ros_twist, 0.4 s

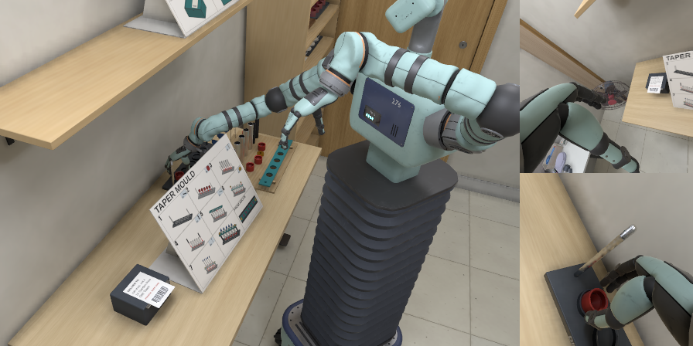R 497 -511 44, 0 2 -100, 91 -41 -1, 40, tips 13 13 105, 18 66 106, 3 66 106. L 440 113 551, 0 0 -100, -100 0 0, 81, tips 13 10 103, 18 -89 104, 3 -90 105. Base. Camera 949 743 1067, -43 -67 -61, -86 51 5

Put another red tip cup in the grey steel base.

right_twist: {linear: {x: -0.042, y: -0.011, z: 0.171}, angular: {x: 0.00, y: 0.00, z: 0.06}}
right_gripper: {position: 0.041}
right_thumb: {thumb_x: 0.000, thumb_y: 0.000, thumb_z: 0.000}
right_index: {index_x: 0.000, index_y: 0.000, index_z: 0.000}
right_middle: {middle_x: 0.000, middle_y: 0.000, middle_z: 0.000}
left_twist: {linear: {x: 0.000, y: 0.000, z: 0.000}, angular: {x: 0.00, y: 0.00, z: 0.00}}
left_gripper: {position: 0.081}
left_thumb: {thumb_x: 0.000, thumb_y: 0.000, thumb_z: 0.000}
left_index: {index_x: 0.000, index_y: 0.000, index_z: 0.000}
left_middle: {middle_x: 0.000, middle_y: 0.000, middle_z: 0.000}
cmd_vel: {linear: {x: 0.000, y: 0.000}, angular: {z: 0.000}}
